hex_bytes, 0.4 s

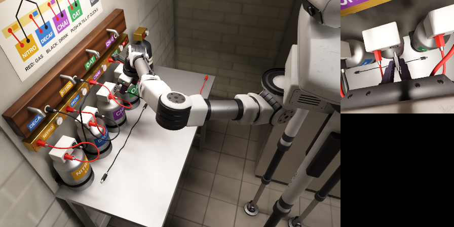R -235 750 863, -39 91 13, 34 1 94, 17. Base. Camera 987, -3 73 69, 100 4 0

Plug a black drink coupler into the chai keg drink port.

848809822800800800FFF800800800
